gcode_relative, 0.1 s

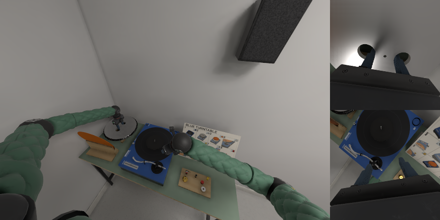R 525 55 316, 36 30 -88, 64 -77 0, 75. L 827 579 93, 0 0 -100, 98 -18 0, 50. Base. Head 9 39. Camera 152 20 923, 77 12 -63, 16 -99 0

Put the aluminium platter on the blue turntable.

T1 G91 G1 X0.2 Y0.4 Z-0.1
T2 G91 G1 X-7.2 Y-5.3 Z18.4 A0.1 B-0.2 C-1.4 S39.6
